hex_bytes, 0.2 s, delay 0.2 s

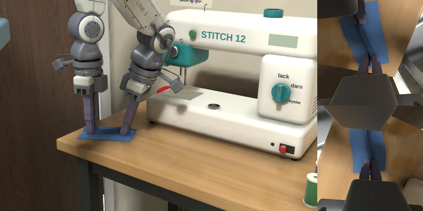R -76 373 886, -30 95 10, 29 -1 96, 3. L -160 375 897, 1 100 0, -29 0 -96, 6. Camera 1148, 0 33 94, 100 -1 0

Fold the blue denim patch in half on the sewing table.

80A8187DC800800800FE880D7EB7E6800800800E86
